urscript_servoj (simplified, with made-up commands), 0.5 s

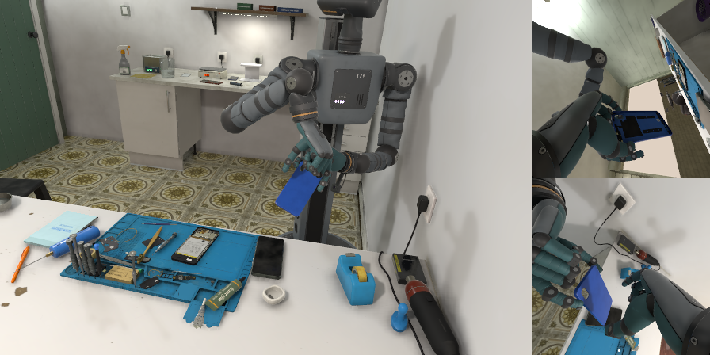R joints 55 48 -32 106 68 -102 -22, 448 -230 185, 2 -36 -93, 53 79 -30, 56, tips 15 -2 124, 15 96 125, 6 44 74, -10 40 66, -21 39 60. L joints 5 1 -46 103 90 -20 -153, 385 -196 166, 85 -53 0, 49 79 -37, 43, tips 14 -8 124, 15 -85 125, 6 -45 63, -10 -43 56, -22 -42 51. Torso joints 565. Camera 1206 -467 558, -88 17 -43, 16 99 5
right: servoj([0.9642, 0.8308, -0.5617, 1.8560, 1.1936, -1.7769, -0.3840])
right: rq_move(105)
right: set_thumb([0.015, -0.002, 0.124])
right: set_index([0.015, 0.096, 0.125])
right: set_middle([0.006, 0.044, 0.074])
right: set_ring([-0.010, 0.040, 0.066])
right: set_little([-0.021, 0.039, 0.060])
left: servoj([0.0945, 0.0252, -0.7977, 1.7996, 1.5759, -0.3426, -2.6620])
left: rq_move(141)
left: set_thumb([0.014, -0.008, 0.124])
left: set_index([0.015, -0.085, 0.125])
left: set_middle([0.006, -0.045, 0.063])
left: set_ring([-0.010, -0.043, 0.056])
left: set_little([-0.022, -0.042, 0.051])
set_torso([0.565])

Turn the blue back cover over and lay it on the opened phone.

right: servoj([0.9905, 0.8372, -0.5961, 1.8391, 1.2217, -1.7681, -0.3995])
right: rq_move(106)
right: set_little([-0.021, 0.039, 0.059])
left: servoj([0.0941, 0.0245, -0.8023, 1.8000, 1.5836, -0.3468, -2.7301])
left: rq_move(182)
left: set_thumb([0.015, -0.028, 0.122])
left: set_index([0.016, -0.065, 0.123])
left: set_middle([0.006, -0.044, 0.062])
left: set_ring([-0.010, -0.042, 0.056])
left: set_little([-0.021, -0.041, 0.051])
